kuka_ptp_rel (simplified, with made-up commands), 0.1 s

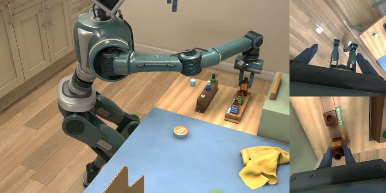R joints 96 24 -90 47 -88 96 -33, 622 -244 878, -1 0 -100, -82 57 0, 30. L joints 151 37 -117 96 -43 99 -128, 377 177 1100, 0 0 -100, 0 -100 0, 110. Torso joints 249. Base. Camera -10 -1495 1687, 12 83 -55, 99 -15 0

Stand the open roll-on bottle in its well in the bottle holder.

R: PTP_REL {A1 -0.39, A2 0.19, A3 -0.07, A4 0.29, A5 -0.09, A6 -0.41, A7 0.10}
R: GRIP(0.1)
